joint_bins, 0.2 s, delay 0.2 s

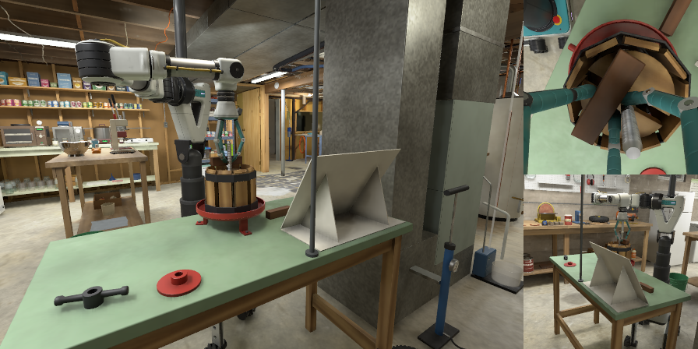R joints 92 70 -90 123 -86 91 -94, 367 -247 233, -5 4 -100, 83 -56 -6, 26, tips 0 -26 199, 11 12 197, -11 12 196. Torso joints 385. Base. Camera 865 -1029 342, -41 89 -18, 91 42 -1

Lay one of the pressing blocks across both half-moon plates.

125 127 126 130 121 124 130 16 128 128 128 128 128 128 128 128 128 128 128 128 128
